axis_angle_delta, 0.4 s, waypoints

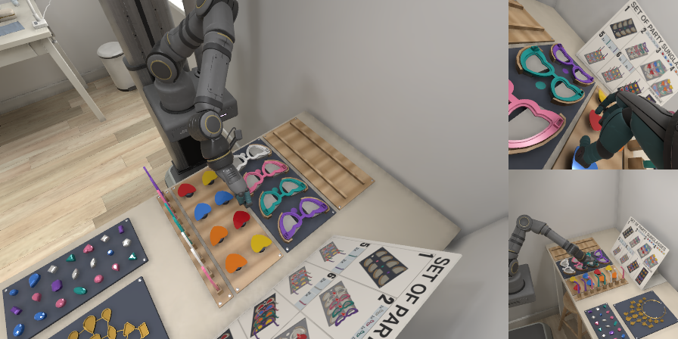R 547 -10 869, 2 0 -100, 100 3 2, 28, tips 13 11 91, 13 67 92, 6 37 62. Base. Camera 830 -128 1434, -50 29 -82, 52 85 -2

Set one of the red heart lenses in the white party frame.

position: -11.2 -10.5 -0.7; rotation: -0.21 0.64 -0.74 1.2; gripper: 2.7; thumb: 0.0 0.1 -0.1; index: 0.0 -0.1 0.0; middle: -0.1 0.0 0.1
base: 0.0 0.0 0.0
